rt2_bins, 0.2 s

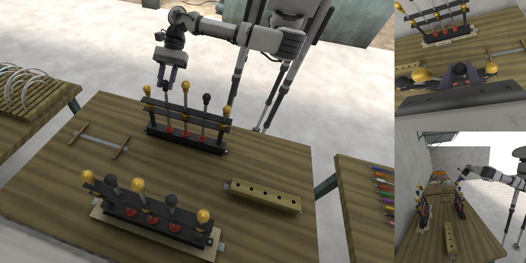R 748 -367 1119, 72 2 -70, 2 -100 0, 29. Base. Camera 1246 -110 1556, -61 -15 -78, -31 95 5

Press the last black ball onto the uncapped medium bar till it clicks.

0 128 128 124 128 128 128 252 128 128 128
